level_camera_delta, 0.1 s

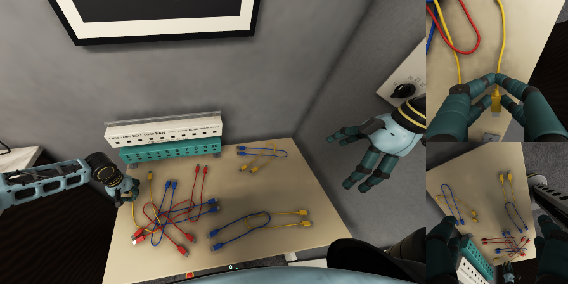R 326 330 212, -17 98 3, -18 0 -98, 112, tips 19 -66 131, 19 66 131, -19 66 131, -19 -66 131. L -332 633 245, 1 100 0, -92 1 -40, 0, tips 19 2 131, 19 -7 132, -19 -14 130, -19 11 130. Base. Camera 1450, 0 77 63, 100 0 0

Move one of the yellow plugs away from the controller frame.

R500500500500500500500t500500500i500500500m500500500r500500500 L488510459499499500500t500473482i500541467m500537474r500463473 B500500500
